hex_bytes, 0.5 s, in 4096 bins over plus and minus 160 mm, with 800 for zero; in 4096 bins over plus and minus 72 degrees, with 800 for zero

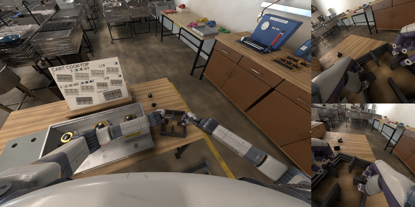R 194 669 356, -45 89 5, 11 0 99, 5, tips 15 32 124, 16 61 125, 6 43 75, -10 40 66, -22 39 60. L 61 668 371, 22 97 -2, -11 0 -99, 8, tips 15 -31 124, 15 -63 125, 6 -43 74, -10 -40 66, -22 -39 60. Base. Head 0 52. Camera 1523, 0 79 62, 100 0 0

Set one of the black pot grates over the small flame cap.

800800800800800800FFF80285B7EA80C79C7EC800800800800800800800800800800800800800800800FED8047AE80080C84B802800800800800800800800800800800800800800800
